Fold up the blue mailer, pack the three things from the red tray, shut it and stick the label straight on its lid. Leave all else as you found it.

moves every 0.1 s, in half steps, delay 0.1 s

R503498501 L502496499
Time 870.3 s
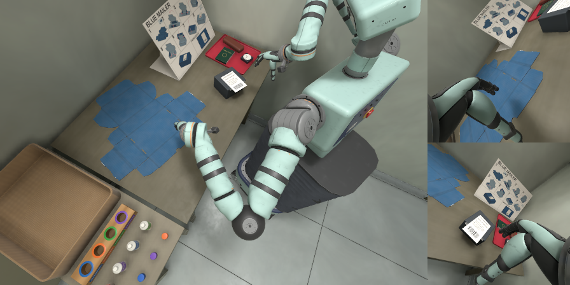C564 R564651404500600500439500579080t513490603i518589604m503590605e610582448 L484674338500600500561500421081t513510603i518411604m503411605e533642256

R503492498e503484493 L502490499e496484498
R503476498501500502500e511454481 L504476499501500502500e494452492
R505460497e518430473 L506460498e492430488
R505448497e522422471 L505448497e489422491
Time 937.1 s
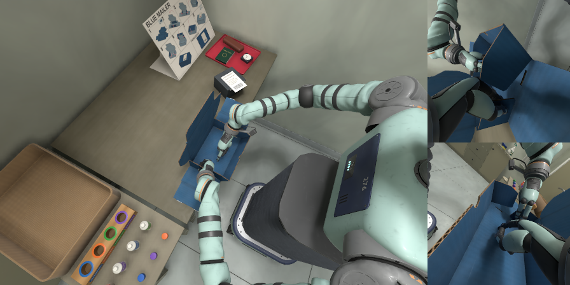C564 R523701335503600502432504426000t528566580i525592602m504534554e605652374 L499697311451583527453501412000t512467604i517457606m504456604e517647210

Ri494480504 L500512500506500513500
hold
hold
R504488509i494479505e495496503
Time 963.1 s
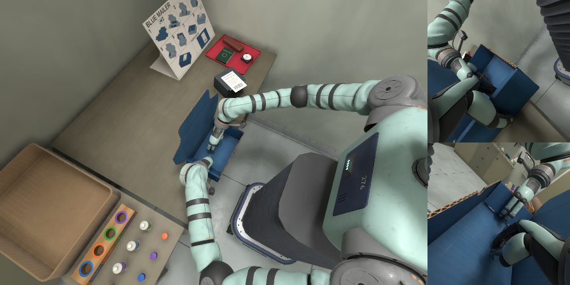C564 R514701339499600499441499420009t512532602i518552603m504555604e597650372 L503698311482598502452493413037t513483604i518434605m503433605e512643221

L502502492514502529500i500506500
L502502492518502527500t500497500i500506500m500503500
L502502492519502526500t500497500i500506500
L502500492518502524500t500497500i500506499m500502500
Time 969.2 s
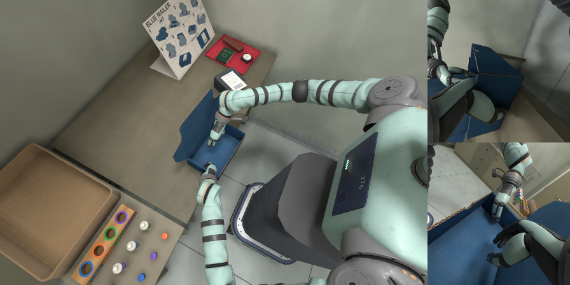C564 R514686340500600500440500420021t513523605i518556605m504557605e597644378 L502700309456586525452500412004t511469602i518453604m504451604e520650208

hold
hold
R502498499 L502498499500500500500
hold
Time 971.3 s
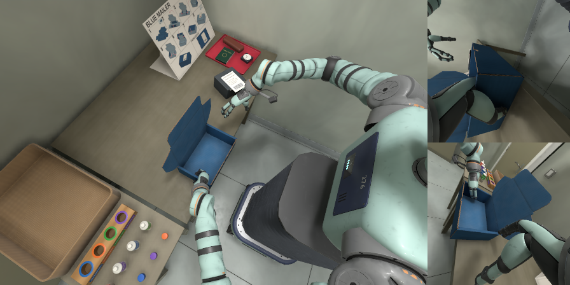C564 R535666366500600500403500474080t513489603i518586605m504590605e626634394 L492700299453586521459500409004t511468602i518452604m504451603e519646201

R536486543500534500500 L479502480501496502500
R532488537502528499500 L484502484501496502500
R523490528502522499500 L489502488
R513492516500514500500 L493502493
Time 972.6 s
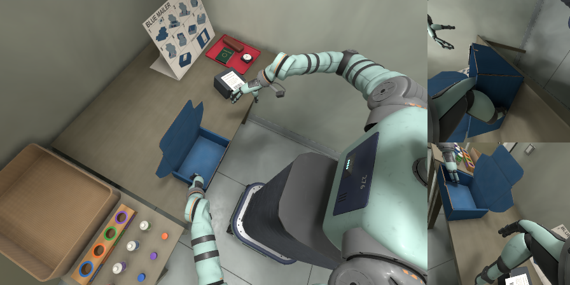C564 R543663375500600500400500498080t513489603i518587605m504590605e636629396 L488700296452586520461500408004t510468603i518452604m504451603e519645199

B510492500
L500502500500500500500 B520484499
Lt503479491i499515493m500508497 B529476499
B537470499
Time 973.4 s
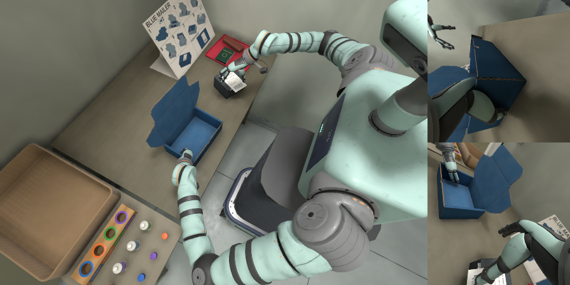C564 R529664409500600500400500499080t513489603i518588605m504590605e623629429 L474700330453586520461500408004t508469603i517454604m503451604e504645232

Lt506478491i500514494m501507497 B540468498
B534473499
B525480500
B515488500
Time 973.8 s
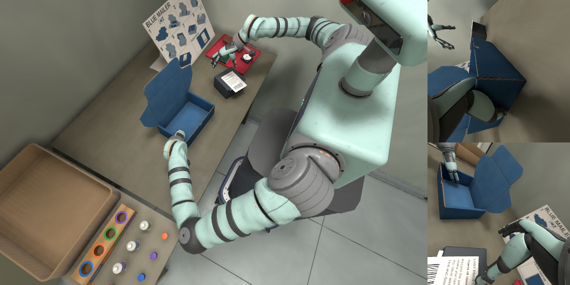C564 R522664427500600500400500499080t513489603i518588605m504590605e616629447 L467700349453586521460500408004t510469603i521454604m504451604e497645250

hold
hold
hold
hold
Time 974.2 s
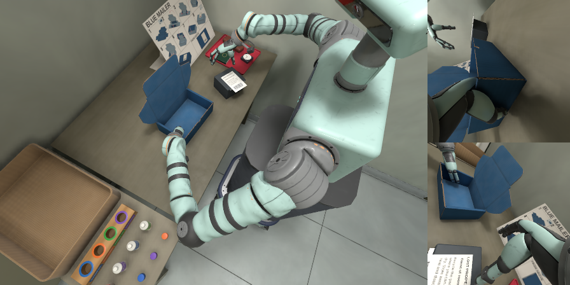C564 R522663427500600500400500499080t513489603i518588605m504590605e615629449 L467699349452585521460501408004t510469603i521454604m504451604e496645252

hold
L498502501
hold
Lt506477490
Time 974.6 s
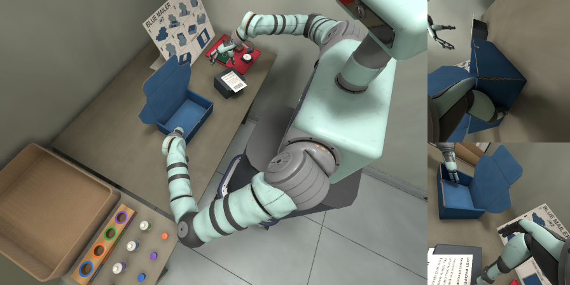C564 R521663428500600500400500499080t513489603i518588605m504590605e615629449 L466700350453586521460500408004t510469603i521454604m504451604e496645252

hold
hold
L502498499500500500500
hold
hold
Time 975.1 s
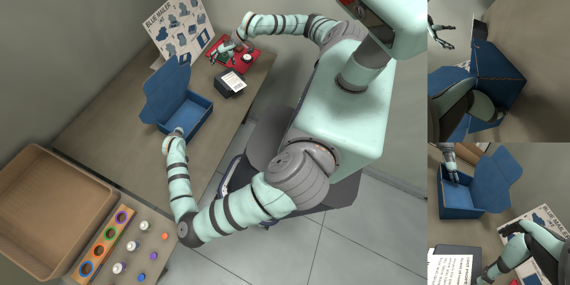C564 R521663428500600500400500499080t513489603i518588605m504590605e615629449 L466699350453586521460501408004t511469603i521454604m504451604e496645252

hold
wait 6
Lt506477490i496514493
hold
hold
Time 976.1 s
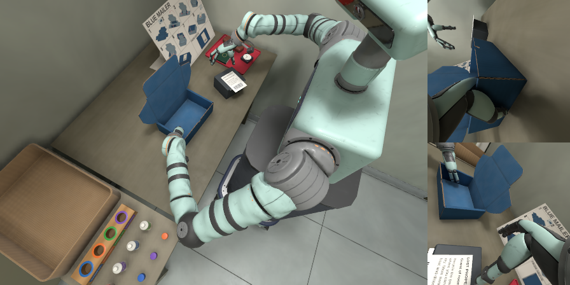C564 R521663428500600500400500499080t513489603i518588605m504590605e615629449 L466699350453585521460501408004t512469604i524455604m504451604e496645252

Lt505476489i492514492
L501500497
hold
hold
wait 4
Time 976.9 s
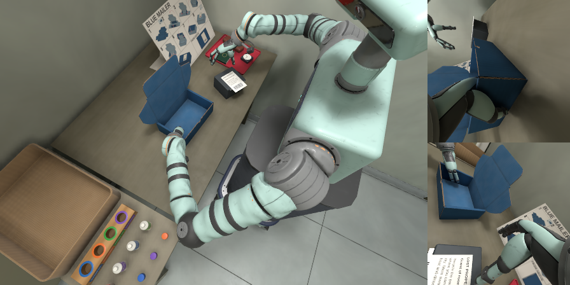C564 R521663428500600500400500499080t513489603i518588605m504590605e615629449 L466699350453586521460501408004t511469604i522455604m504451604e496645252

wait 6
Lt507476489i495516492
hold
hold
Li499514494
hold
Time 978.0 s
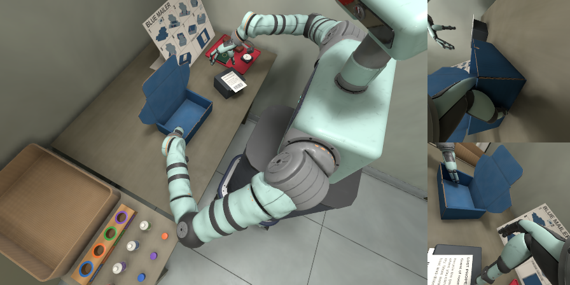C564 R521663428500600500400500499080t513489603i518588605m504590605e615629449 L466699350453586521460501408004t511469604i518454604m504451604e496645252

hold
Li495517491
hold
hold
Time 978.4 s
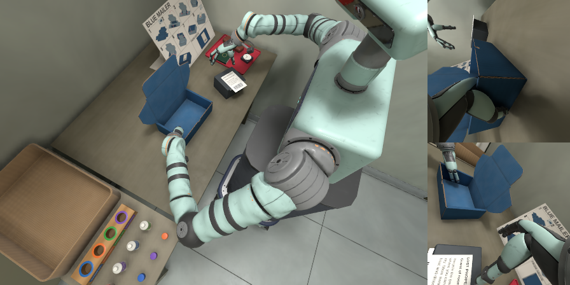C564 R521663428500600500400500499080t513489603i518588605m504590605e615629449 L466699350453586521460501408004t511469604i519454604m504451604e496645252

Li498515493
hold
Li500513494
Li503511495
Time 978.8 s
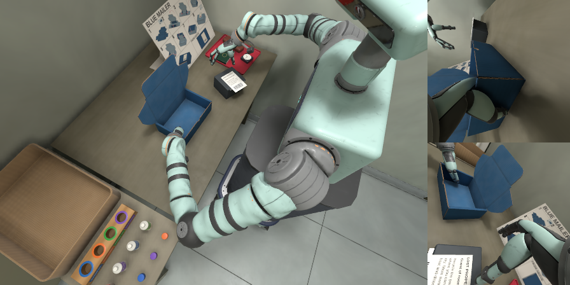C564 R521663428500600500400500499080t513489603i518588605m504590605e615629449 L466700350453586521460500408004t510469604i514454604m504452604e496645252

hold
Lt507476489i501513494
hold
Lt506477489i499515493
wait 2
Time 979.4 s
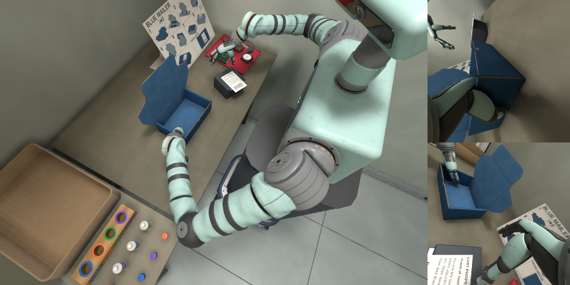C564 R521663428500600500400500499080t513489603i518588605m504590605e615629449 L466700350453586521460500408004t510469603i514453604m504451604e496645252

Li503512495
hold
hold
Lt506477489i500514494
hold
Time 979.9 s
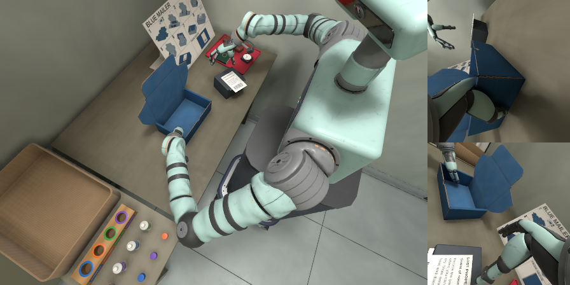C564 R521663428500600500400500499080t513489603i518588605m504590605e615629449 L466699350453586521460500408004t510469603i515453604m504451604e496645252

hold
hold
hold
hold
hold
hold
hold
hold
Lt505477489
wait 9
R506510527501508502500 L502498499500498500500t504478490
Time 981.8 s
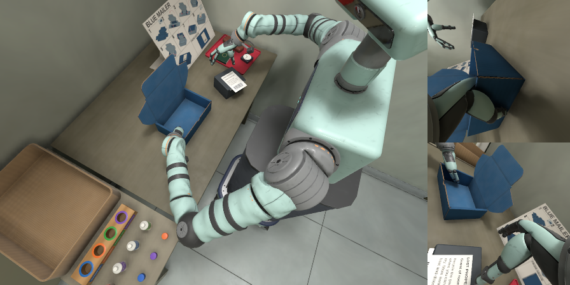C564 R521663428500600500400500499080t513489603i518588605m504590605e615629449 L466700350453586521460500408004t509469603i514453604m504451604e496645252

R510522558501516502500 L502498499500494500500
R514530575501522502500 L503498501501492502500
R514534587502526503500 L504496499501490502500
R516536593502526503500 L504496499500490500500
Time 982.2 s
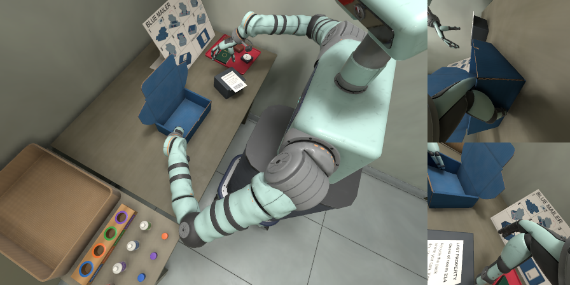C564 R523670444498600501401498515080t513489603i518588605m504590605e621630447 L467700350452586518466501406004t509468603i514453604m504451604e498647252

R516538593504526502500 L502498499500494500500t504483493i503512495m500505498
R516538593504526502500 Lt501494498i501504499m500502499
R515536591504528502500e499522488 Lt500501500i499500500m500499500
R514536589505526504500 L502498499t500501500i498499500m500499500
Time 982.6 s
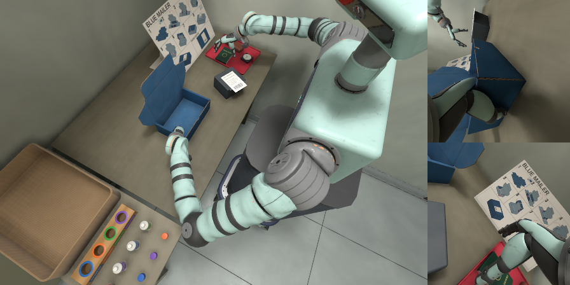C564 R527679465497600503406496534080t513489603i518588605m504590605e623633445 L467700350451586517468501405006t509470603i515452605m503450604e499648252

R513536585505524504500 Lt500501500i499498500m500498500
R512528572504522502500 Lt500502500i499498500m500498500
R508518552503516501500 Lt501507500i499494500m500494500
R505508526503508501500 Lt503510500i500492500m500493500
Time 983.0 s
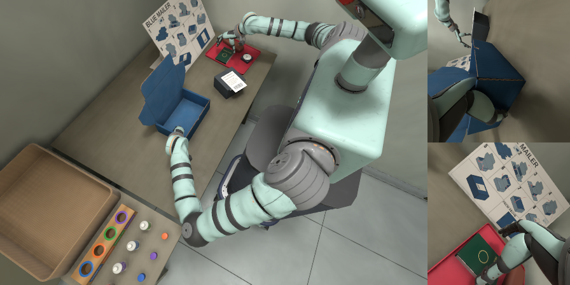C564 R529686482496600505413494549080t513489603i518588605m504590605e620635444 L467700350451586517468501405013t509473604i514449605m503447604e499648252

L502492499t504506500i502497500m500498500
L502466499t503507501i502494501m500495501
R501496497 L501436497t501509501i503489501m500491501
L501414497t501511501i502486501m500487501
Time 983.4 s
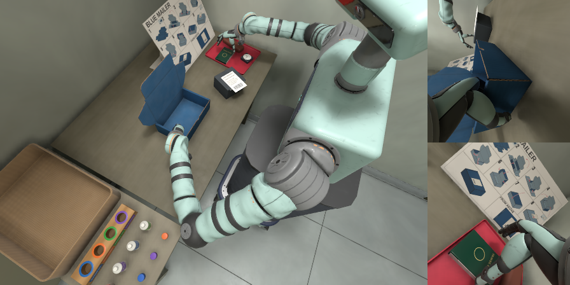C564 R529687483496600506413493549080t513489603i518588605m504590605e620636444 L467693350451586517468500405030t512483604i516440606m503440605e497645251

L498400497i502490500
L483400489502510496500
L467408483502520492500e456424484
L453420476501526487500e463426488
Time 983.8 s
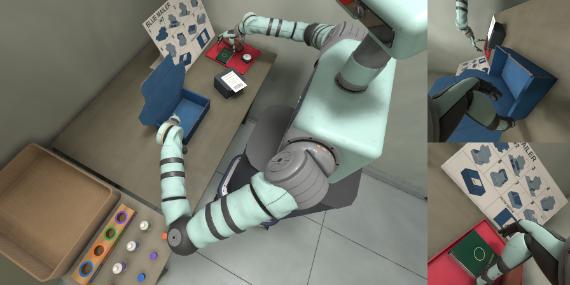C564 R529687483496600506413493549080t513489603i518588605m504590605e620636444 L462670347456587522459502409048t513490605i518431606m503430605e489632247

L445430472503532486500e471438496
L442434471504534485500e477454506
L443436473504532485500e479468519
L446436473504532485500
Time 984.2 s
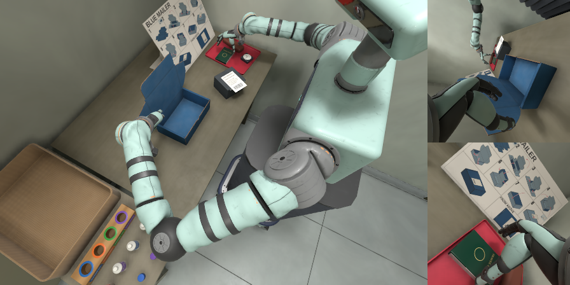C564 R529687483496600506413493549080t513489603i518588605m504590605e620636444 L451657342471590532441509420048t513491605i518431606m503430605e483621248

L452440474503532486500
L461450481502526489500
L471462486502518492500
L484478491
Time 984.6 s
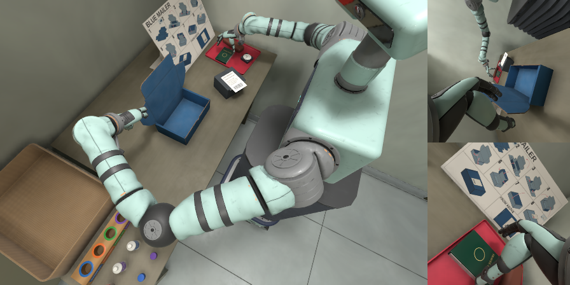C564 R529687483496600506413493549080t513489603i518588605m504590605e620636444 L442647338486591539427517434048t513491605i518431606m503430605e479615255

L497492495499502498500
L503498498500500500500
hold
hold
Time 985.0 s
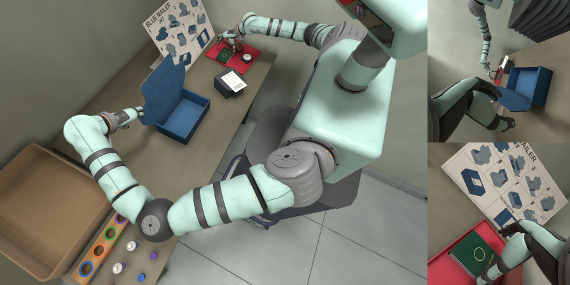C564 R529687483496600506413493549080t513489603i518588605m504590605e620636444 L441646338487591539426517435048t513491605i518431606m503430605e479615256

hold
hold
L502496496
L504496495
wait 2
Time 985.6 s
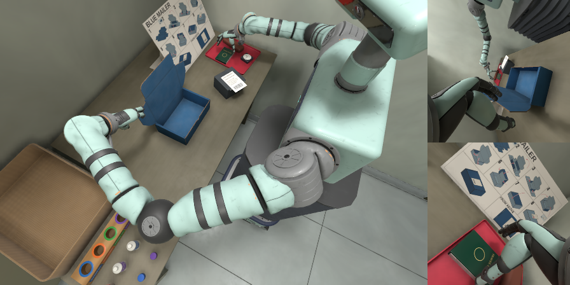C564 R529687483496600506413493549080t513489603i518588605m504590605e620636444 L442646337487591539426517435048t513491605i518431606m503430605e479615256

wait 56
R500514500493502497500
R501532502490502492500
R501536502494500494500
R502536499496500498500
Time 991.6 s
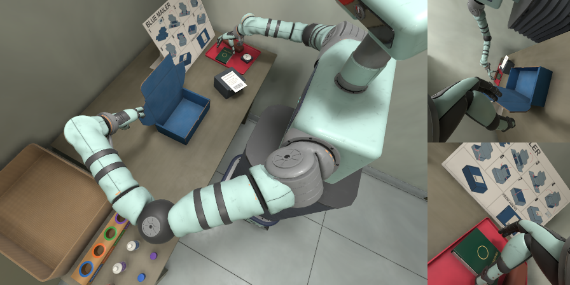C564 R529692483499600501414499550080t513489603i518588605m504590605e617637444 L442646337487591539426517435048t513491605i518431606m503430605e479615256

R502534499 L503496498
R502530499
R502516499
hold
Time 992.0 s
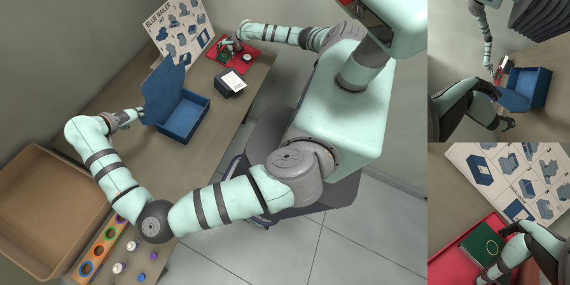C564 R529700483500600500414500550080t513489603i518588605m504590605e615640442 L442646337487591539426517435048t513491605i518431606m503430605e479615255

hold
Rt500508501i500497500m500497500
Rt500513501i500491500m500491500
Rt500514501i500489500m500488500
Rt500506500i500491499m500488500
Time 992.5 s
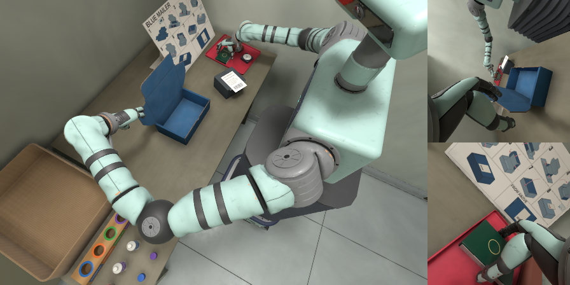C564 R529700483500600500414500550071t513498604i518581606m504584605e615640442 L442646337487591539426517435048t513491605i518431606m503430605e479615255

Rt500504501i500502500m500500501
Rt500513501i499497502m500501500
R501496497t501521500i499491502m500498500
Rt501521499i499486501m500494499
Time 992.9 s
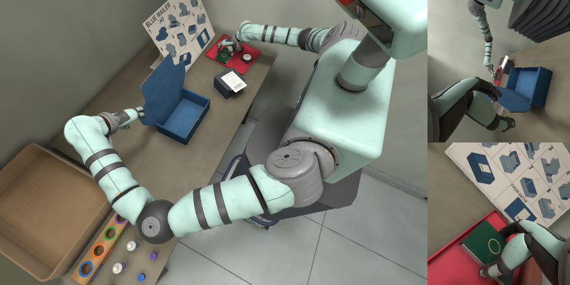C564 R529699483500600500414500550066t513502605i518581606m504582606e615640442 L442646337487591539426517435048t513491605i518431606m503430605e479615255

Rt501520499i500484501m500492500
Rm500492500
hold
hold
R502498499
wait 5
R502466499
R502434499
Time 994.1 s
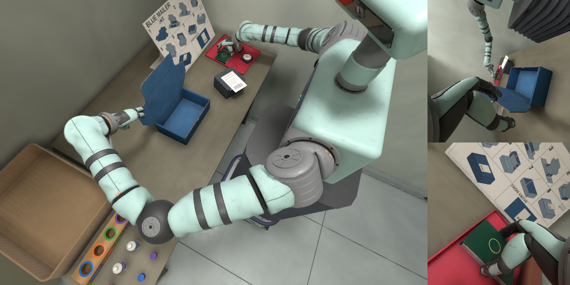C564 R529699483500600500414500550065t513503605i518580606m503580605e616639443 L442646337487591539426517435048t513491605i518431606m503430605e479615255

R502416499
R500412493
R493422468
R484438443501498502500
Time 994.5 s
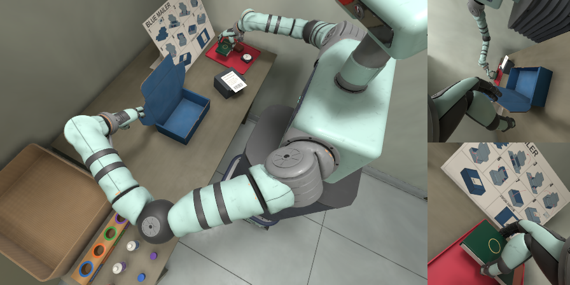C564 R529681481500600500414500550065t513503605i518580606m503580605e620631447 L442646337487591539426517435048t513491605i518431606m503430605e479615255

R477460419501498504500
R473478402502498506500
R470484397
R472486396501498504500
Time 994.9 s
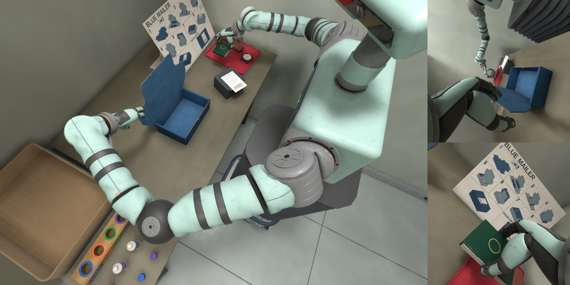C564 R523674463497600502413496549065t513503605i518580606m503580605e619634446 L442646337487591539426517435048t513491605i518431606m503430605e479615255

R470486397502498506500
R468486398501498504500
R466486398501498504500e450544476
R464488399501498504500e443546468
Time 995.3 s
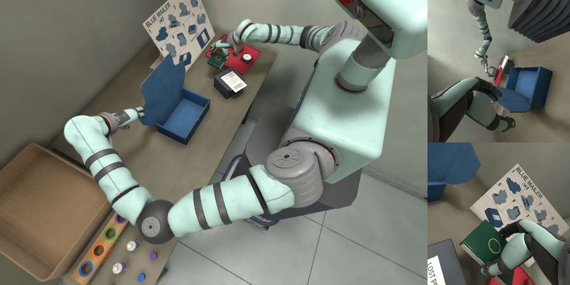C564 R516672440493600503413493548065t513503605i518580606m503580605e611642441 L442646337487591539426517435048t513491605i518431606m503430605e479615255

R461490401499498503500
R457492403499498503500
R456494405498498504500
R454494406498498504500
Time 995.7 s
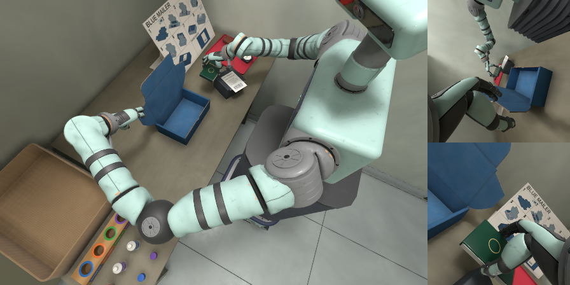C564 R507670418491600503412490547065t513503605i518580606m503580605e596651432 L442646337487591539426517435048t513491605i518431606m503430605e479615255

R449496409498498504500
R445498410
R445498410497498502500e424510447
R444498412e428502449
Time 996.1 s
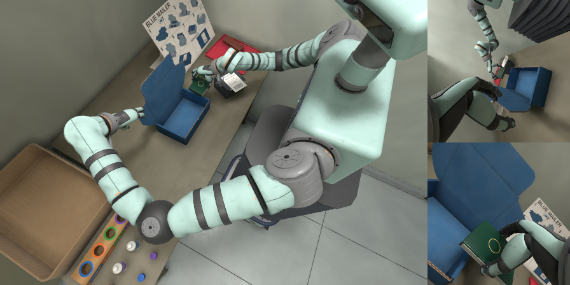C564 R494670398489599502412489547064t513503605i518580606m503580605e579656420 L442646337487591539426517435048t513491605i518431606m503430605e479615255

R442500413498498504500e432498444
R443500415498498504500e435492442
R445502417497498502500e431478454
R448508422e435468467
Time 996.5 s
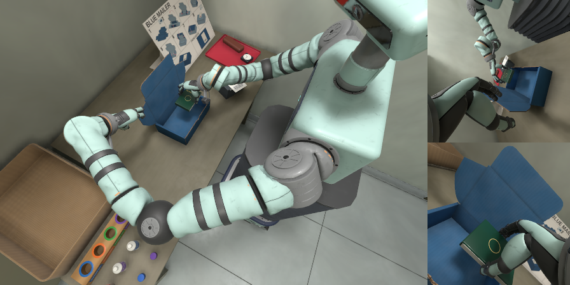C564 R481671378488599500412489546064t513503605i518580606m503580605e564654407 L441646337487591539426517435048t513491605i518431606m503430605e479615255

R462532446498500497500e456476474
R481556474498500494500e481490482
R494570492499500491500e492498488
R501574502499500488500
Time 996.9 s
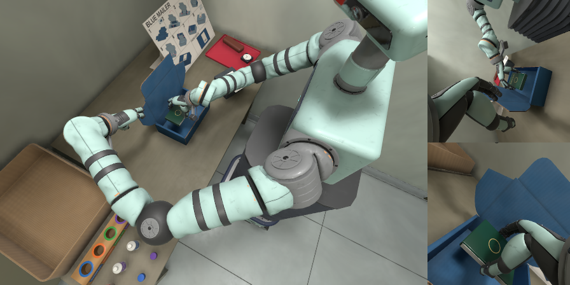C564 R473681367491600500411492546064t513503605i518580606m503580605e557651402 L441646337487591539426517435048t513491605i518431606m503430605e479615255

R502570503499498488500
R501562502501498490500
R501544502
R504528502499500498500
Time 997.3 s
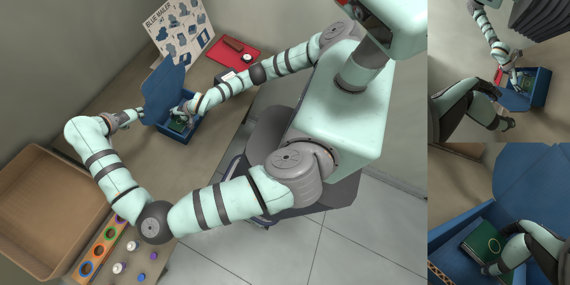C564 R473696368500600500411500545064t513503605i518580606m503580605e557651399 L442646337487591539426517435048t513491605i518431606m503430605e479615255

R504512502
hold
R503496501
hold
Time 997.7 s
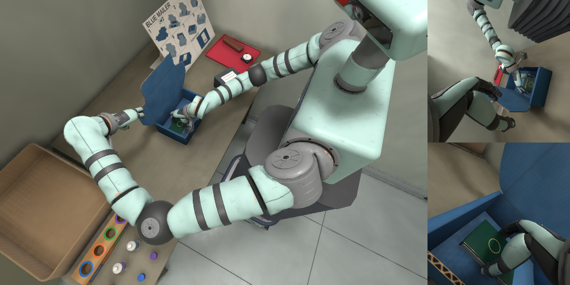C564 R474700368500600500411500545064t513503605i518580606m503580605e557652399 L442646337487591539426517435048t513491605i518431606m503430605e479615255

hold
hold
R504496502
R505494504
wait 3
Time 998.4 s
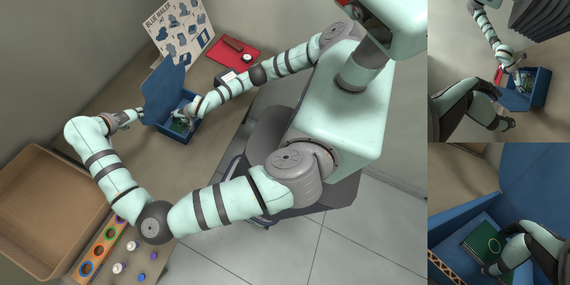C564 R474699368500600500411500545066t513501605i518580606m503580605e558652400 L442646337487591539426517435048t513491605i518431606m503430605e479615255

Rt501510500i499492501m500496500
Rt499500500i500499500m500499500
Rt500499500i500501500m500501500
Rt500499500i500502500m500502500
Rt500499500i500503500m500503500
Rt500498500i500503500m500503500
R503498501t500492500i500505499m500505500
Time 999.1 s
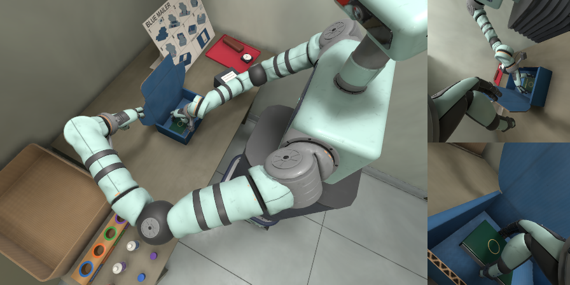C564 R474699368500600500411500545072t512499605i518584606m503583605e557652400 L442646337487591539426517435048t513491605i518431606m503430605e479615255

Ri500503499
hold
hold
hold
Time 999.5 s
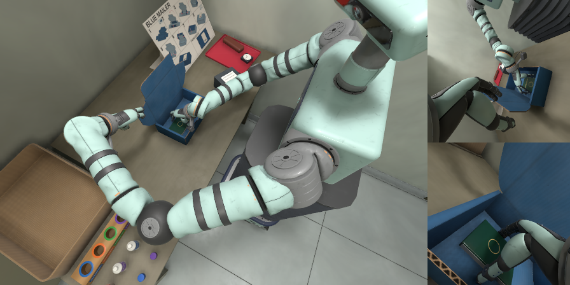C564 R474699368500600500411500545080t512492604i518584606m503587605e558652400 L442646337487591539426517435048t513491605i518431606m503430605e479615255

hold
Ri500504499
hold
R503480501501502504500
R504452499499502510500i500501500e503498515
R506426501499500517500e507496524
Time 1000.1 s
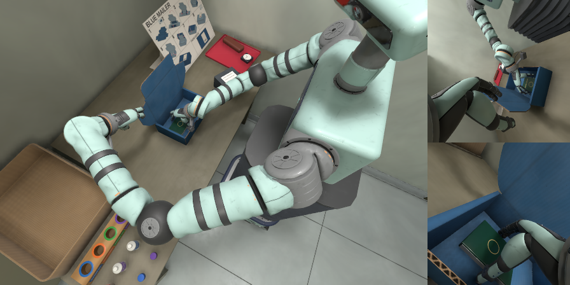C564 R474696368498600500411498546080t513492604i518588605m503587605e558652401 L442646337487591539426517435048t513491605i518431606m503430605e479615255

R506406501498500523500e510498522
R514408514497504521500t500503501i500498501e516504523
R532424537497512514500t500508502i500496501m500498500e525512524
R544448559498520508500t500503500i500498500e537518523
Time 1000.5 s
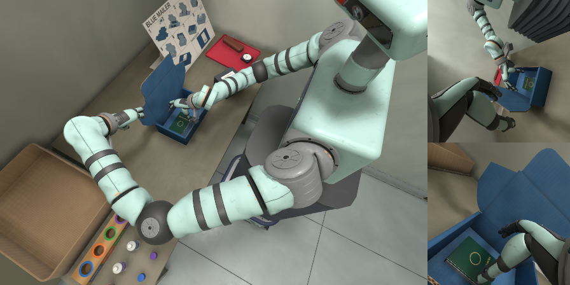C564 R476678370483598498414486548080t513493604i518586605m503587605e562653407 L442646337487591539426517435048t513491605i518431606m503430605e479615255

R555472576500524500500t500504501m500499500e547520519
R561486584499528496500t500510501i500497500m500496500e552522516
R562490586499530496500t500498500i500504499m500498500e550522514
R562492586498530494500t500501500i500504499m500499500e548522511
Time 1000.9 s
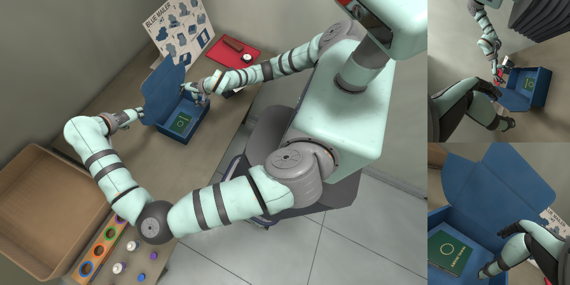C564 R487672387482598501424486564067t513501606i517579607m503584605e574658411 L442646337487591539426517435048t513491605i518431606m503430605e479615255

R561492584498528494500t500507500i500499500m500497500e548520507
R562494586501530494500t501517500i500491501m500495500e547516505
R564496585499534496500m500495500e544516502
R564496585499536496500t500488498i500505498m500503500e542514498
